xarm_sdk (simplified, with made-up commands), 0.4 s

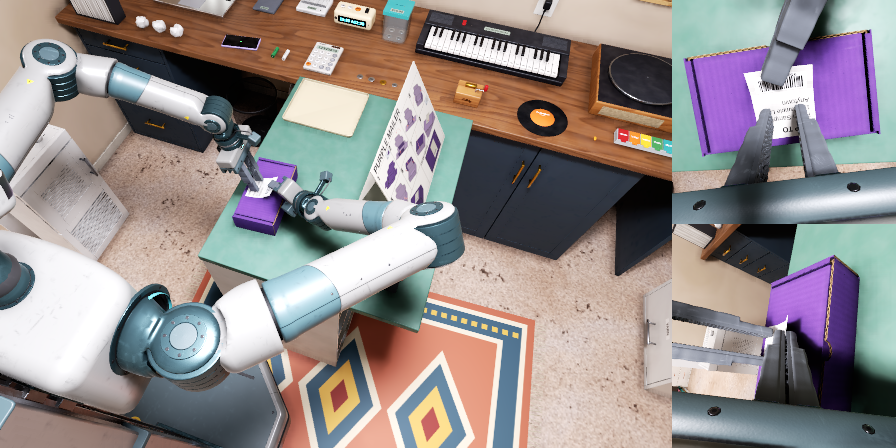R 608 -100 89, 45 73 -51, 4 -59 -81, 0. L 604 -46 86, 1 -24 -97, -100 -7 0, 26. Base. Camera -16 -484 1101, 48 15 -86, 32 -95 1
right.set_servo_cartesian([608.0, -99.5, 89.4, -122.1, -17.2, -21.1])
right.set_gripper_position(2)
left.set_servo_cartesian([603.8, -45.6, 85.9, 179.9, -14.0, -86.2])
left.set_gripper_position(171)
base.move(0.0, 0.0, 0.0)

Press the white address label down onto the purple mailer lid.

right.set_servo_cartesian([607.8, -99.3, 89.8, -122.1, -17.2, -21.1])
left.set_servo_cartesian([603.7, -47.3, 68.4, 180.0, -14.1, -86.2])
base.move(0.1, -0.1, 0.0)
